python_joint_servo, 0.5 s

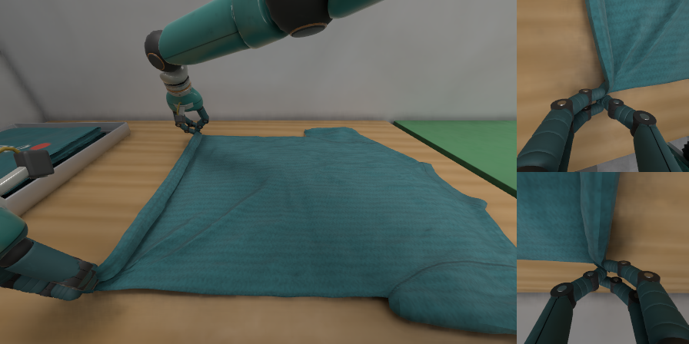R joints 78 31 -70 33 57 -64 -24, 701 -327 43, 36 -32 -87, 65 76 -1, 0, tips 0 -3 144, 12 9 145, -12 -1 144. L joints 72 38 -73 104 -103 72 -68, 385 6 41, -3 -25 -97, -83 -53 17, 0, tips 0 4 145, 12 -5 146, -12 -5 146. Torso joints 487. Base. Head -46 35. Camera 170 -63 261, 57 -59 -57, -72 -70 0
right.servo_j([1.355, 0.545, -1.227, 0.577, 0.990, -1.114, -0.417])
right.gripper.move(0.000)
right.move_thumb(0.000, -0.003, 0.144)
right.move_index(0.012, 0.009, 0.145)
right.move_middle(-0.012, -0.001, 0.144)
left.servo_j([1.254, 0.669, -1.273, 1.818, -1.798, 1.251, -1.184])
left.gripper.move(0.000)
left.move_thumb(0.000, 0.004, 0.145)
left.move_index(0.012, -0.005, 0.146)
left.move_middle(-0.012, -0.005, 0.146)
torso.move(0.487)
base.move(0.000, 0.000, 0.000)
head.move(-0.800, 0.609)

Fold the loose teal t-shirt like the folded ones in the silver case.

right.servo_j([1.348, 0.488, -1.235, 0.489, 0.968, -1.062, -0.429])
right.move_thumb(0.000, 0.025, 0.125)
right.move_index(0.012, -0.013, 0.134)
right.move_middle(-0.012, -0.020, 0.133)
left.servo_j([1.229, 0.662, -1.279, 1.768, -1.780, 1.230, -1.239])
left.move_thumb(0.000, -0.025, 0.125)
left.move_index(0.012, 0.019, 0.133)
left.move_middle(-0.012, 0.016, 0.133)
head.move(-0.797, 0.609)
